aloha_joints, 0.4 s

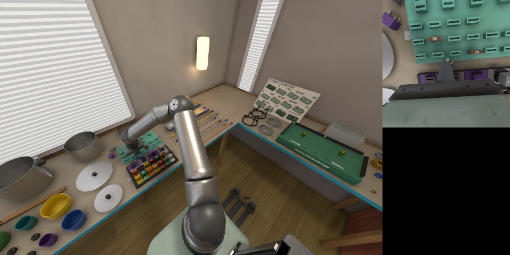R joints 31 59 52 101 -76 43 60, 622 50 57, 26 0 -97, -1 -100 0, 0. Torso joints 536. Base. Camera -4 97 772, 56 -47 -68, -65 -76 0
[0.541, 1.031, 0.906, 1.770, -1.329, 0.751, 1.054, 0.00, 0.536, 0.000, 0.000, 0.000]

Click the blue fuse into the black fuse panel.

[0.515, 1.050, 0.847, 1.803, -1.400, 0.696, 1.134, 0.00, 0.536, 0.000, 0.000, 0.000]
